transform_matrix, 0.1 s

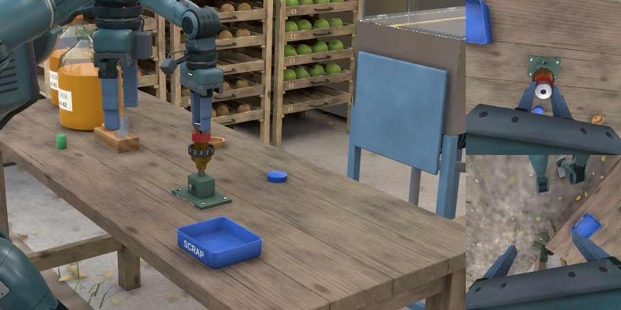R 354 -184 327, 0 0 -100, 0 100 0, 110. L 408 303 170, 0 0 -100, -55 84 0, 30. Base. Camera 606 -1254 622, -8 95 -32, 100 9 1
right matrix: -1.000 0.001 0.004 0.354 0.001 1.000 0.004 -0.184 -0.004 0.004 -1.000 0.327; gripper: 0.110
left matrix: -0.837 -0.548 0.004 0.408 -0.548 0.837 0.005 0.303 -0.006 0.002 -1.000 0.170; gripper: 0.030
base: 0.000 0.000 0.000

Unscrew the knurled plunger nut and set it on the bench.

right matrix: -1.000 0.001 0.005 0.353 0.001 1.000 0.004 -0.184 -0.005 0.004 -1.000 0.327
left matrix: -0.482 -0.876 0.004 0.407 -0.876 0.482 -0.006 0.303 0.003 -0.006 -1.000 0.173; gripper: 0.000
